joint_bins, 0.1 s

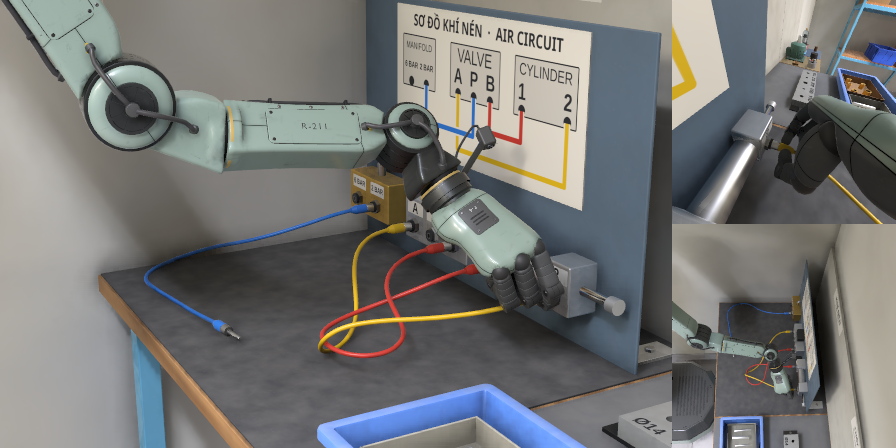R joints 10 23 62 -39 -61 103, 712 -215 73, 43 -1 -90, -4 -100 -1, 1, tips 20 42 128, 25 70 132, 8 54 76, -13 52 67. Torso joints 839. Base. Camera -61 -1203 556, 43 85 -29, 89 -46 -2

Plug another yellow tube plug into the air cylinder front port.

128 122 142 130 121 123 6 128 127 128 128 128 128 128 128 128 128 128 128 128 128 128 128
